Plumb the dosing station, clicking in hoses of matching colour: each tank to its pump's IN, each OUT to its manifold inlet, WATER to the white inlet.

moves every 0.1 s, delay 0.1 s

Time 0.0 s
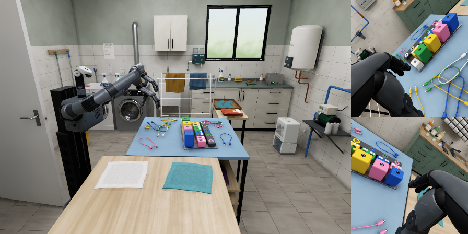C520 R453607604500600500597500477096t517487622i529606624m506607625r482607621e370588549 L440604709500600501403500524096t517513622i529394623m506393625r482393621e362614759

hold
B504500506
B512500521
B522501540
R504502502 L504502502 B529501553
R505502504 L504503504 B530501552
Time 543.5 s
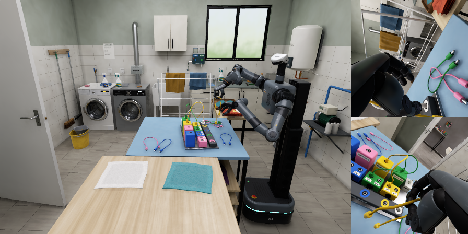C520 R587615676500600500400500507000t515542606i524546607m506545564r486542556e647564760 L602649685436576510514524404045t516484623i526423625m506422625r485422621e673660592

hold
hold
hold
hold
hold
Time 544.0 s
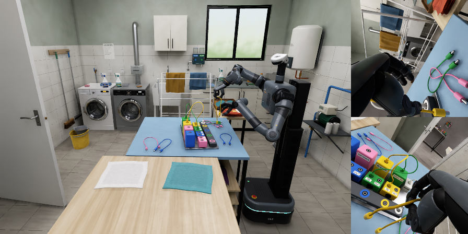C520 R587615676500600500400500507000t515542606i524546607m506545564r486542556e647564760 L602649685436576510514524404045t516484623i526423625m506422625r485422621e673660592

hold
hold
hold
hold
hold
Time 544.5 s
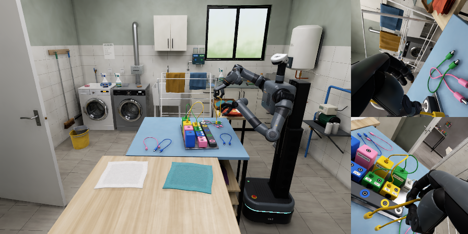C520 R587615676500600500400500507000t515542606i524546607m506545564r486542556e647564760 L602649685436576510514524404045t516484623i526423625m506422625r485422621e673660592

hold
hold
hold
hold
hold
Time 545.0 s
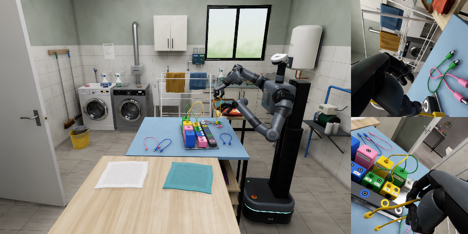C520 R587615676500600500400500507000t515542606i524546607m506545564r486542556e647564760 L602649685436576510514524404045t516484623i526423625m506422625r485422621e673660592

hold
hold
hold
hold
hold
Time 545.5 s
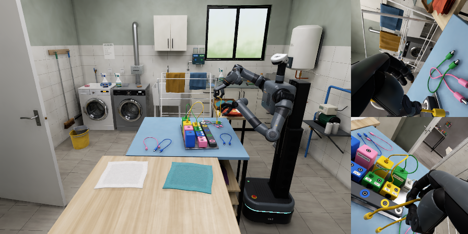C520 R587615676500600500400500507000t515542606i524546607m506545564r486542556e647564760 L602649685436576510514524404045t516484623i526423625m506422625r485422621e673660592

hold
hold
hold
hold
hold
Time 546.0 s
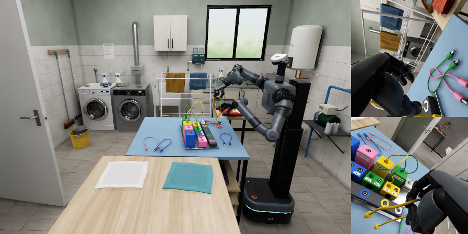C520 R587615676500600500400500507000t515542606i524546607m506545564r486542556e647564760 L602649685436576510514524404045t516484623i526423625m506422625r485422621e673660592

hold
hold
hold
hold
hold
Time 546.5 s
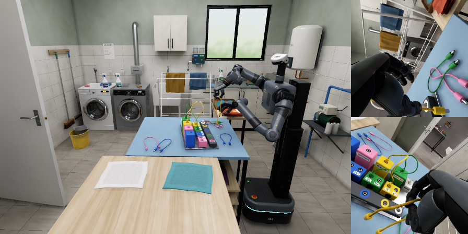C520 R587615676500600500400500507000t515542606i524546607m506545564r486542556e647564760 L602649685436576510514524404045t516484623i526423625m506422625r485422621e673660592

hold
hold
hold
hold
hold
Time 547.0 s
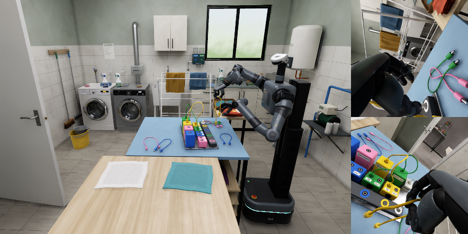C520 R587615676500600500400500507000t515542606i524546607m506545564r486542556e647564760 L602649685436576510514524404045t516484623i526423625m506422625r485422621e673660592

hold
hold
hold
hold
hold
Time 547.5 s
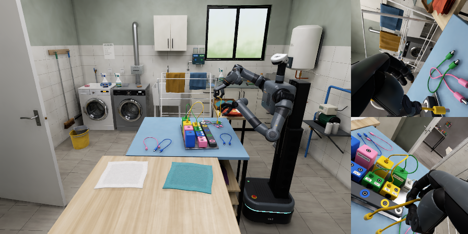C520 R587615676500600500400500507000t515542606i524546607m506545564r486542556e647564760 L602649685436576510514524404045t516484623i526423625m506422625r485422621e673660592

hold
hold
hold
hold
hold
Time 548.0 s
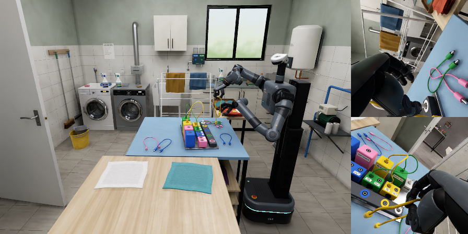C520 R587615676500600500400500507000t515542606i524546607m506545564r486542556e647564760 L602649685436576510514524404045t516484623i526423625m506422625r485422621e673660592

hold
hold
hold
hold
hold
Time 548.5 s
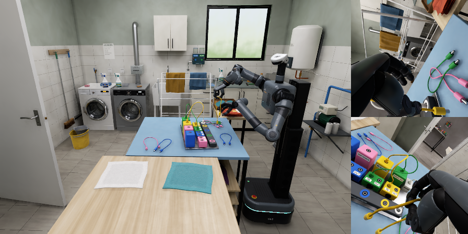C520 R587615676500600500400500507000t515542606i524546607m506545564r486542556e647564760 L602649685436576510514524404045t516484623i526423625m506422625r485422621e673660592

hold
hold
hold
hold
hold
